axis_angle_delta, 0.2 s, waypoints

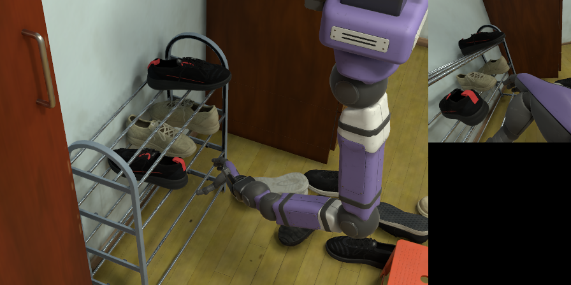R 412 -160 462, 84 10 -53, 12 -99 -1, 93, tips 15 -22 116, 22 115 112, 4 117 115, -13 117 113, -29 112 90. Base. Camera -167 1090 1819, 30 -68 -66, -91 -42 2

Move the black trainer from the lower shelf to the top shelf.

position: -0.1 -0.6 0.0; rotation: -0.56 -0.77 0.30 0.1; thumb: -0.1 0.0 0.0; index: 0.0 -0.1 0.0; middle: 0.0 -0.1 0.0; ring: 0.0 0.0 0.0; little: 0.0 0.0 0.0
base: 0.0 -0.2 0.0
